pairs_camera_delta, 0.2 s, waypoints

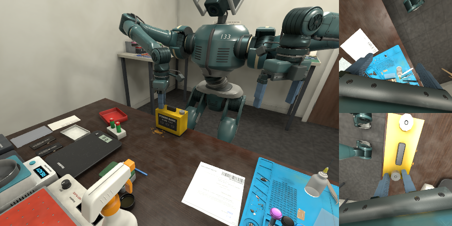R -34 -40 738, -1 88 48, -21 47 -86, 31. L 316 -36 493, -1 88 48, 97 -12 23, 110. Base. Camera 436, 0 -88 -48

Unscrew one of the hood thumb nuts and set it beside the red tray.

R: position x=-1 y=+0 z=+0 rotation rx=-0.2 ry=+45.8 rz=+25.1 | L: position x=+0 y=+0 z=+0 | base forward=+0 left=+0 turn_left=+0.0
